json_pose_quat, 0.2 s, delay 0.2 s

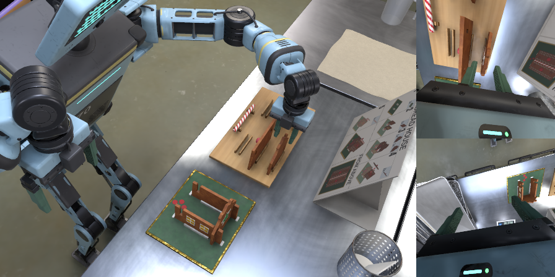R 379 -310 427, 1 0 -100, 0 100 0, 110. L 614 267 143, 0 0 -100, 100 -1 0, 37. Base. Camera 767 -546 1045, -29 57 -77, 85 52 7
{"right": {"position": [0.379, -0.310, 0.427], "rotation": [0.004, 0.000, 1.000, 0.002], "gripper": 0.110}, "left": {"position": [0.614, 0.267, 0.143], "rotation": [0.001, -0.709, -0.705, 0.002], "gripper": 0.037}, "base": [0.000, 0.000, 0.000]}

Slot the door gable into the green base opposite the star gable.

{"left": {"position": [0.613, 0.268, 0.116]}}
